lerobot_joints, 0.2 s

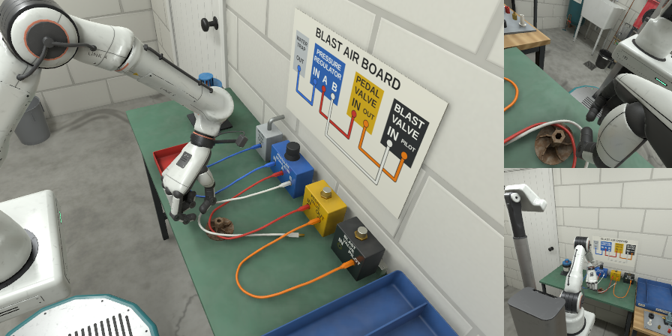R joints -11 37 98 -44 97 155, 508 -8 45, 7 -20 -98, -95 -30 0, 3, tips 24 48 154, 25 84 157, 9 62 105, -14 57 94, -31 56 85. Torso joints 513. Base. Camera 353 -635 796, 33 66 -67, 90 -44 1
{"j1.pos": -10.8, "j2.pos": 37.0, "j3.pos": 98.4, "j4.pos": -43.8, "j5.pos": 97.2, "j6.pos": 154.6, "grip.pos": 2, "thumb_x.pos": 24.3, "thumb_y.pos": 48.5, "thumb_z.pos": 154.1, "index_x.pos": 25.4, "index_y.pos": 84.5, "index_z.pos": 156.5, "middle_x.pos": 9.1, "middle_y.pos": 61.6, "middle_z.pos": 105.1, "ring_x.pos": -14.1, "ring_y.pos": 56.8, "ring_z.pos": 93.9, "little_x.pos": -30.6, "little_y.pos": 55.5, "little_z.pos": 84.9, "t1.pos": 512.8, "forward.pos": 0.0, "left.pos": 0.0, "turn_left.pos": 0.0}

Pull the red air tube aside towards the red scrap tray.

{"j1.pos": -10.0, "j2.pos": 38.4, "j3.pos": 99.0, "j4.pos": -43.3, "j5.pos": 94.4, "j6.pos": 155.8, "grip.pos": 2, "thumb_x.pos": 24.2, "thumb_y.pos": 48.4, "thumb_z.pos": 154.1, "index_x.pos": 25.2, "index_y.pos": 84.8, "index_z.pos": 156.5, "middle_x.pos": 9.0, "middle_y.pos": 61.8, "middle_z.pos": 105.4, "ring_x.pos": -14.4, "ring_y.pos": 56.8, "ring_z.pos": 93.8, "little_x.pos": -30.3, "little_y.pos": 55.6, "little_z.pos": 85.0, "t1.pos": 512.8, "forward.pos": 0.2, "left.pos": 0.0, "turn_left.pos": 0.0}
